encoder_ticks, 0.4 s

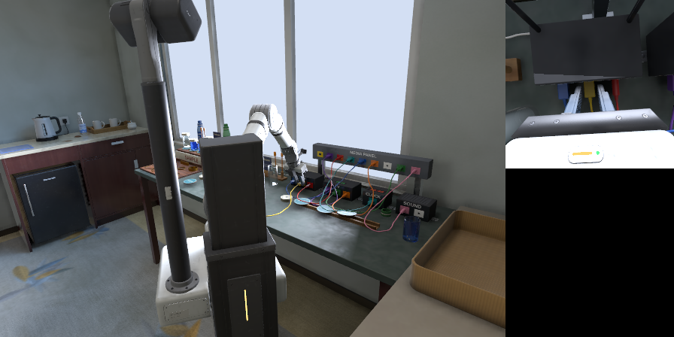R joints 36 54 74 -16 32 35, 640 -459 40, 20 -33 -92, -85 -53 0, 29. Torso joints 429. Base. Camera -815 88 615, 93 -19 -30, -22 -97 -6
2456,2661,2894,1864,2407,2443,29,429,0,0,2048

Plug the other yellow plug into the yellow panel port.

2453,2631,2917,1867,2413,2438,29,430,0,0,2048
